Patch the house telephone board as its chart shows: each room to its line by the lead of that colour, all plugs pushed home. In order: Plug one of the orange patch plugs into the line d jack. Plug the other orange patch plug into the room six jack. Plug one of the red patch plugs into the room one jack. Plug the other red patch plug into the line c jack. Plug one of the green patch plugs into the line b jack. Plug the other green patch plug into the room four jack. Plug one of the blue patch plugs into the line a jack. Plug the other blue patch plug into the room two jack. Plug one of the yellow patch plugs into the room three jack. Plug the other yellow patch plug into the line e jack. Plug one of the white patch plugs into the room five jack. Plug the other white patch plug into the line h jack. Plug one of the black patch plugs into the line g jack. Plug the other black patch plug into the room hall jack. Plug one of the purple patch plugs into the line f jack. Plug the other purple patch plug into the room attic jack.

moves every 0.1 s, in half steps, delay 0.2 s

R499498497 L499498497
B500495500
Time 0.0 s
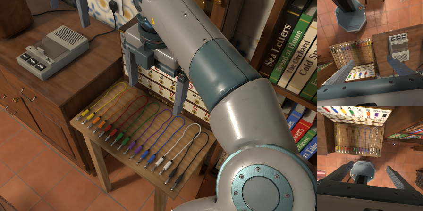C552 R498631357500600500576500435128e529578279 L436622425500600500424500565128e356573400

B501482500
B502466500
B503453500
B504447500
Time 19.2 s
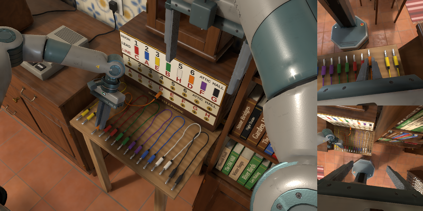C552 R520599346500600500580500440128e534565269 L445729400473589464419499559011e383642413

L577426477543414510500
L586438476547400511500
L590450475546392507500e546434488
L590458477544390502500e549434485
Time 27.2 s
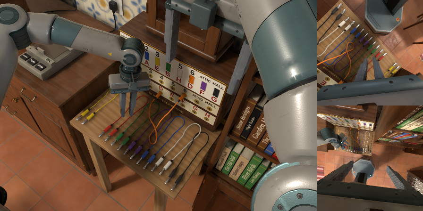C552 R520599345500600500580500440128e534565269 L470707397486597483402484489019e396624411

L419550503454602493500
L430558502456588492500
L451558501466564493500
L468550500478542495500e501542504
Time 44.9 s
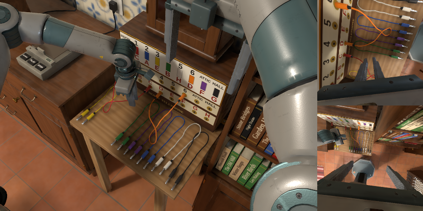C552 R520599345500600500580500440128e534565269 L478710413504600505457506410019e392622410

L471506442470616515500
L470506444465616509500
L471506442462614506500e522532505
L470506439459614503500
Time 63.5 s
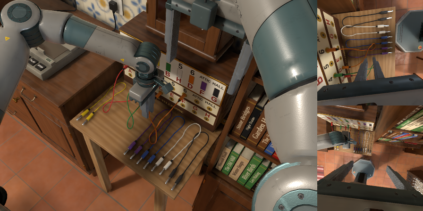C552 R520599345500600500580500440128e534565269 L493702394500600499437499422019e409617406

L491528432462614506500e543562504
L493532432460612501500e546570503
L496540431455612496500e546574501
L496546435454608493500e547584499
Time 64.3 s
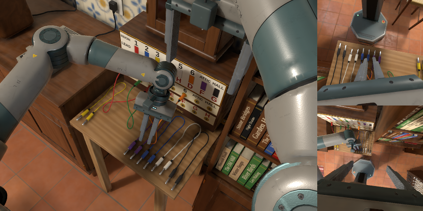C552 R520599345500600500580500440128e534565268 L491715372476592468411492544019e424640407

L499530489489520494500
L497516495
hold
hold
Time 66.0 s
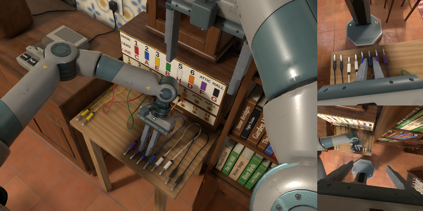C552 R520599345500600500580500440128e534566269 L490728370473589464420500560019e426650407

hold
L501504498
hold
L498502499500500500480
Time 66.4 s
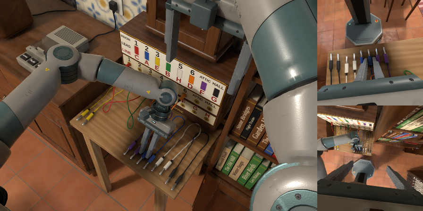C552 R520599345500600500580500440128e534565269 L490732370473589464420500560020e426653407

hold
hold
hold
hold
hold
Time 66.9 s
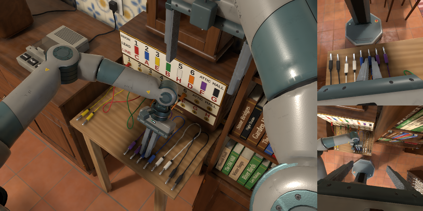C552 R520599345500600500580500440128e534566269 L490732370473589464420500560011e426653407

L498476499502498501500
L495448503504492501500
L487412515512468502500e466436512
L474390527522444503500
L460384546528418503500
L449392559531404502500
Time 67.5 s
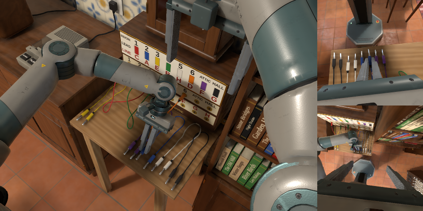C552 R520599345500600500580500440128e533566269 L489721372477591465413496548011e421645408

L441408569529394501500
L437424574525390500500e361434511
L438436578520388498500e361448504
L439446581514388496500e361458498
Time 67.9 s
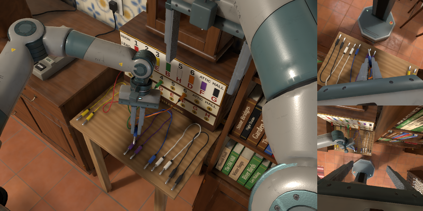C552 R520599345500600500580500440128e533566269 L480706383494596473401492493011e400631411

L442454584509388492500e363474492
L446458587506388489500
L449464590500388487500
L452468594494388485500
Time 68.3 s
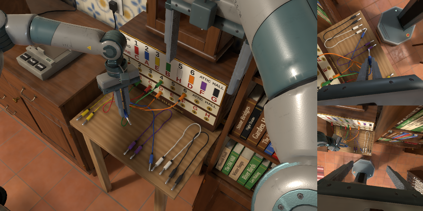C552 R520599345500600500580500440128e534565269 L471698395510598481419496441011e383626411

L453474596489388482500e389514478
L456476599486390478500
L457480604480390477500
L458486608477392475500
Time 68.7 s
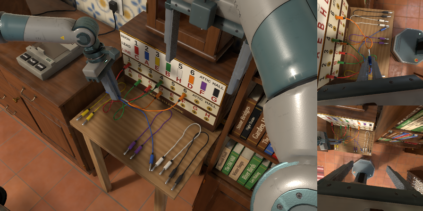C552 R519599345500600500580500440128e534565269 L463693412530595491477498403011e358627407

L458492614472394472500
L460498620466398470500e427534473
L464512627463400466500
L474530628459404465500
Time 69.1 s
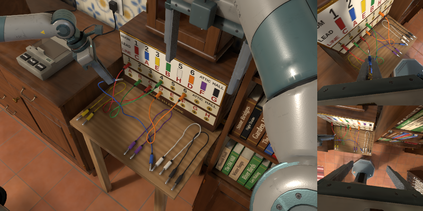C552 R519599345500600500580500440128e534565269 L457692428545589499529484406011e347632404

L501566599464420469500
L528596560471438473500
L550610521482462484500
L558604496e547524524
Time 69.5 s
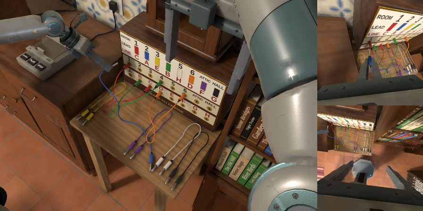C552 R519599345500600500580500440128e534566269 L453698447560580506565457437011e339638401

L552582488
L542560487
L527536490
hold
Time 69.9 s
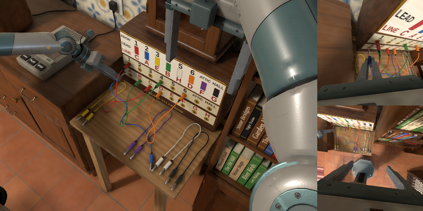C552 R520599345500600500580500440128e534565269 L462715449563577509569450448011e345642404

hold
hold
hold
hold
hold
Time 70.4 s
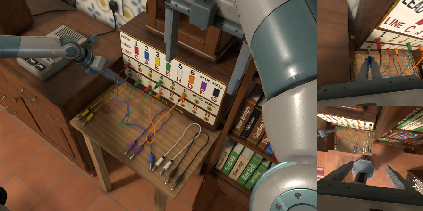C552 R519599345500600500580500440128e534565269 L464718448563577509569450448011e348643406

L501496496
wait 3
L506496502
L511498506
L513498511
L516498516
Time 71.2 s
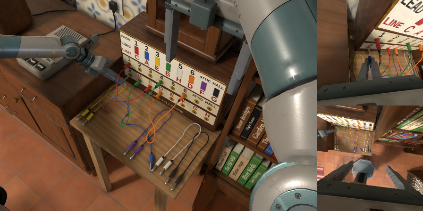C552 R519599345500600500580500440128e534565269 L465718448563577509569450448011e349643406

L518496521
L521496526
L526494530
L526494530
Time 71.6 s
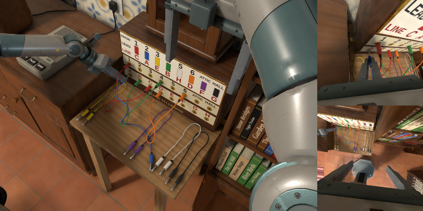C552 R519599346500600500580500440128e534565269 L467718451563577509569450448011e351644407

L526494530
L526494530
L520496523
L514494515
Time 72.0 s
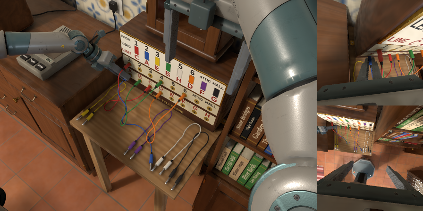C552 R519599345500600500580500440128e534565269 L470718455562578508569450448011e356644408

hold
hold
L506494506
L501496498504498495510
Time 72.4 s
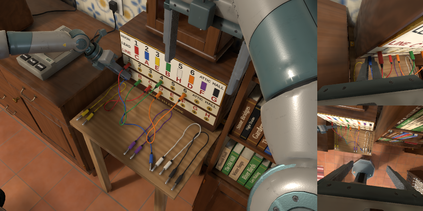C552 R519599345500600500580500440128e534566269 L470718456562578507569450448011e358645409

L501496496504498495505
L501496496503498497500
hold
L494490494
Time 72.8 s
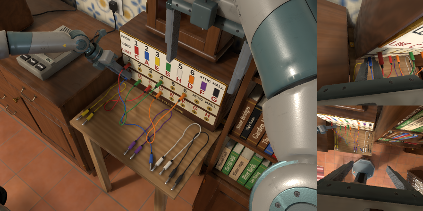C552 R520599346500600499580500440128e534566269 L471718456563577509569450448016e357645409

L482476490
L465458484
L442436470e437474475
L430420451502504501500
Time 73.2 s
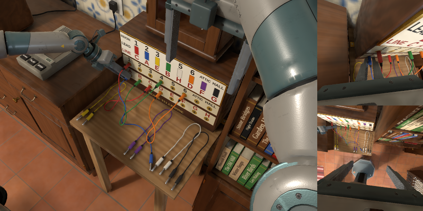C552 R520599345500600500580500440128e534565268 L468716455563577509569450448016e353644408

L432420420509522509500
L451426393521546518500
L490448372529570527500
L527470363534588530503
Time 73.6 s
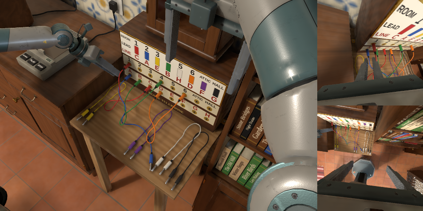C552 R519599345500600500580500440128e534566269 L459705447562578509567453443016e343640403

L556488365534598530500e580462531
L568500371533604528500e604460537
L570506378530608523500e616466537
L569510382525610519500e621476534
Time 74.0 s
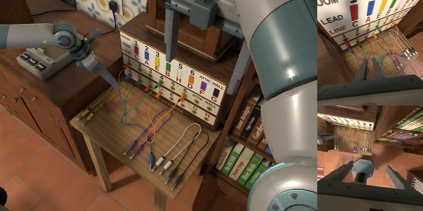C552 R520599345500600500580500440128e534566269 L463700426550586498537476410019e345636404

L565514387520610515500e627484530
L565516389515610511500e626494525
L562518390511612506500e630502520
L560522389506612502500e634512515
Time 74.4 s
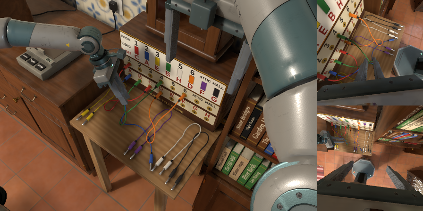C552 R519599345500600500580500440128e534565269 L474702407535593484480491403019e364631409

L559524385501614498500e633522511
L560530383497612495500e635532505
L561538379492612491500e637544499
L561546381489606488500
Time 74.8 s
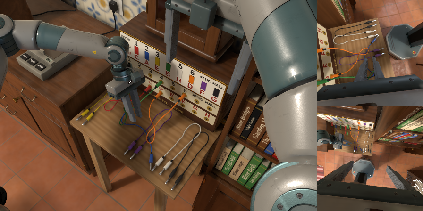C552 R520599345500600500580500440128e534565269 L484706390518594470426493433019e384631412

L555554392485594487500
L546562408485576487500
L530560436489552490500
L517552461494532494500
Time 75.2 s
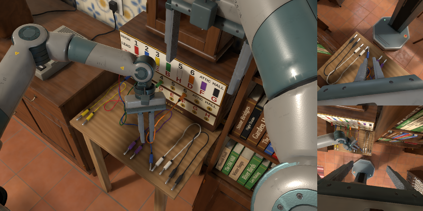C552 R520599345500600500580500440128e534565269 L494715370501590457400497491019e410642411

L508532484
L503516492
hold
hold
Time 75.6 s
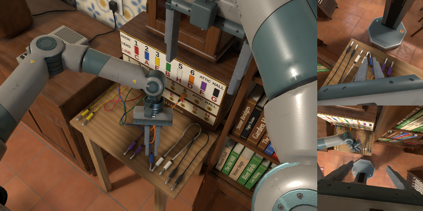C552 R520599345500600500580500440128e534565269 L497722365497589455400500505019e416647410

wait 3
L498498499
hold
hold
L497518501
L497538503
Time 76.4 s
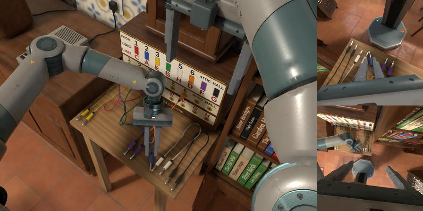C552 R520599345500600500580500440128e534565269 L497722365498589455400500505019e415648410

L497550503e507528498
L497548501e503524499
L498536499
L498524499
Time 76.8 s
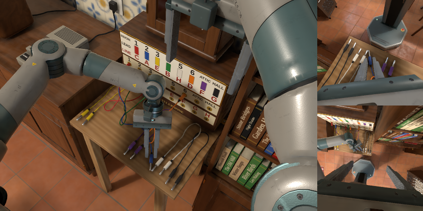C552 R520599345500600500580500440128e534565269 L496728366497589455400500505019e415650410

L500512500
hold
hold
L501500498500500500481
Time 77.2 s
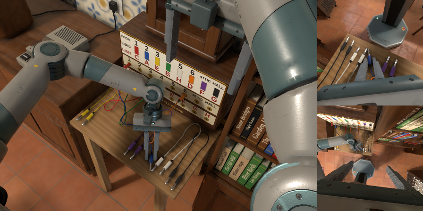C552 R520599345500600500580500440128e534565269 L496732366498589455400500505019e416653410

hold
hold
hold
hold
hold
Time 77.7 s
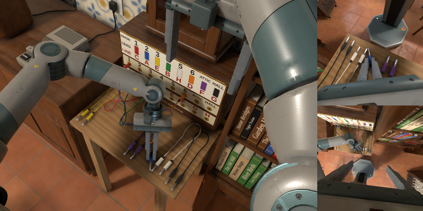C552 R520599345500600500580500440128e534565269 L496732366498589455400500505011e416653410

L486478497502498501500
L470456501503494503500
L433442505508476507500
L400440509516456514500
L375434513523432520500e370418516
L375418520527416522500e370404505
